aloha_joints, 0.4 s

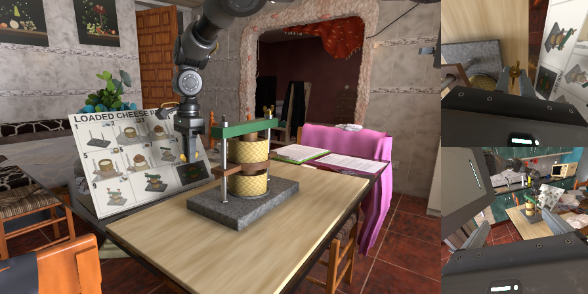R joints 42 43 -28 125 -58 39 -119, 359 -97 446, -35 93 -10, 93 36 10, 110. L joints 81 86 -113 70 -59 9 10, 303 744 140, 0 1 -100, 92 39 0, 21. Torso joints 851. Base. Camera -414 758 337, 96 -14 -23, -15 -99 -1
[1.420, 1.503, -1.979, 1.230, -1.032, 0.163, 0.172, 0.19, 0.732, 0.747, -0.492, 2.182, -1.010, 0.674, -2.080, 1.00, 0.851, 0.000, 0.000, 0.000]

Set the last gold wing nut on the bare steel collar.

[1.542, 1.633, -1.824, 1.401, -1.293, 0.050, 0.474, 0.01, 0.731, 0.748, -0.491, 2.183, -1.010, 0.673, -2.079, 1.00, 0.851, 0.000, 0.000, 0.000]
